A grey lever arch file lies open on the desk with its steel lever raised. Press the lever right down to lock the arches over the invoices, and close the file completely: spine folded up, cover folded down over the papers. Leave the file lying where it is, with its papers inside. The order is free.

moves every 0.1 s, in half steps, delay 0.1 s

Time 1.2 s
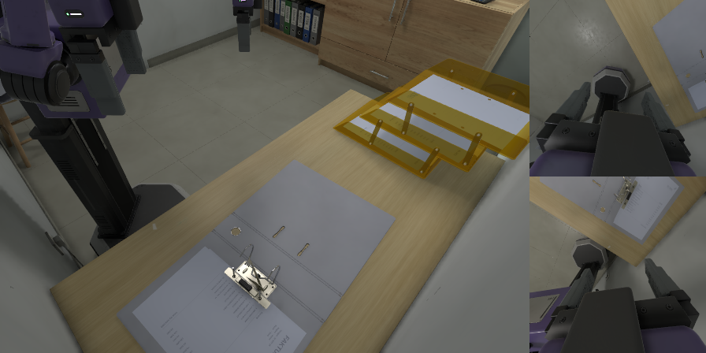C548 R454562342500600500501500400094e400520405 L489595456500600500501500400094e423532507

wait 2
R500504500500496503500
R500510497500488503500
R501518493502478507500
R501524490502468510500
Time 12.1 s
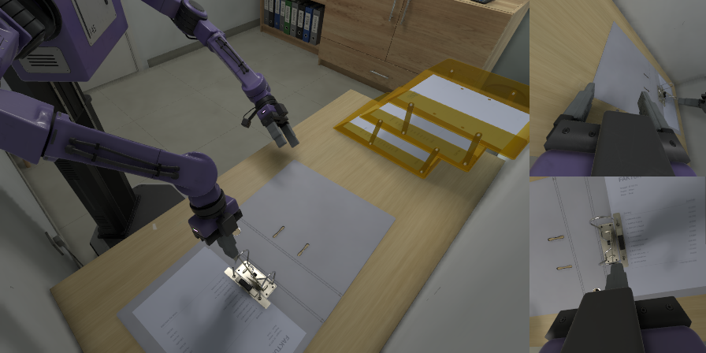C548 R485657330525594479435500424000e406555327 L522659423548543424449443436080e440602518

R485554513501500501500 L500528500
R490552507 L501524499
R496546502503500503500 L501522499
R499538501 L501516499
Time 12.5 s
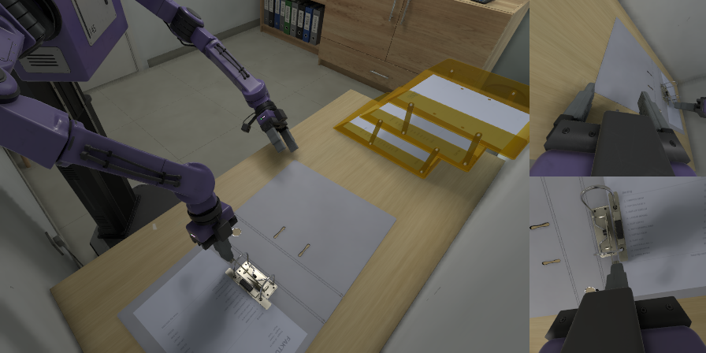C548 R482667333525595479435500424000e409557329 L522664423548543424449443436080e437606514

R499528501 L500512500
R500518503 L499508501
R499512501
hold
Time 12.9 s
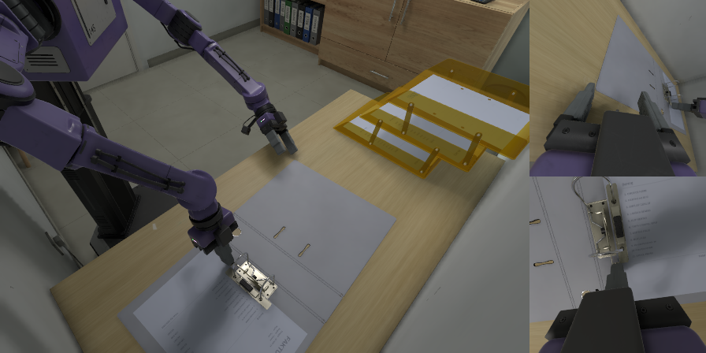C548 R482671333524595480435500424000e413558330 L522666423548543424449443436080e435608512

hold
hold
hold
hold
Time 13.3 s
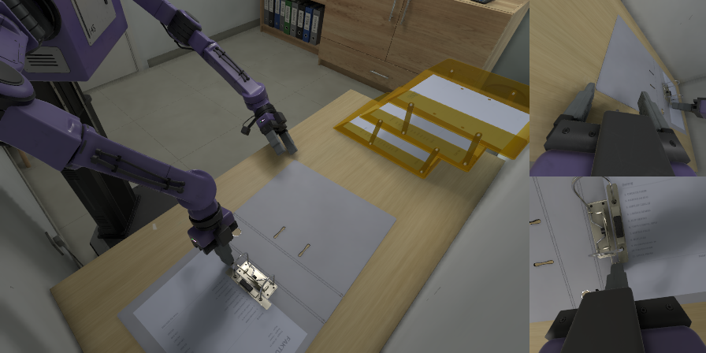C548 R482671333525595479435500424000e413558330 L522666423548543424449443436080e435608511

hold
L504502498
L506502497
hold
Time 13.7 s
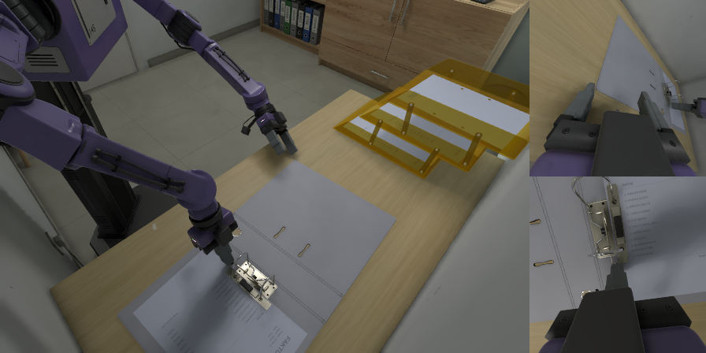C548 R482671333525595479435500424000e413558330 L522666423548543424449443436080e435608511

hold
L503502500
hold
hold
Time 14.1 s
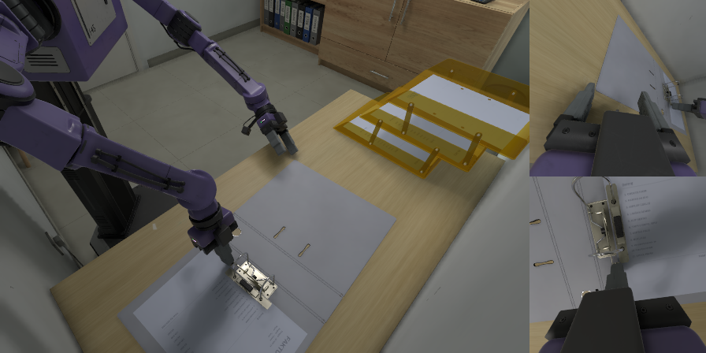C548 R482671333525595479435500424000e413558330 L522666422548543424449443436080e435608511

R513500501501498501540 L504502498
R524490500501498501540 L506502497
R529484495501500501540 L506502497
R521486492500500500534 L504500498
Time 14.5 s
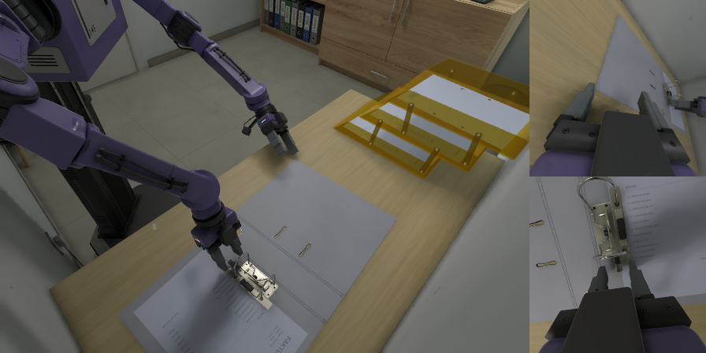C548 R484670333524595480435500424054e414558331 L523667422548543424449443435080e435608510

R518490487500500500500
R522496482
R525500479
R523504481
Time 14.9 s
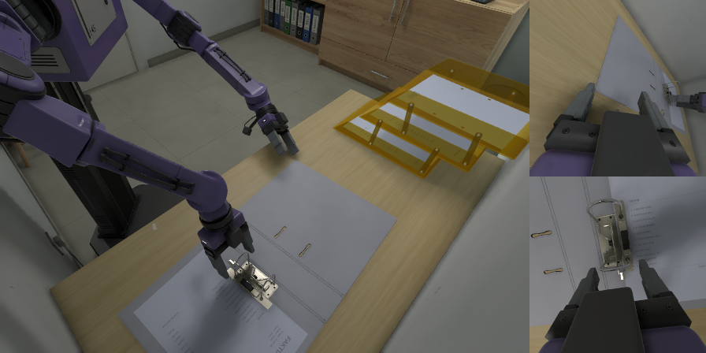C548 R488669330524595480435500424074e416557332 L523666422548543424449443436080e435608510

R515502489
hold
R500498500
R499498499500500500460
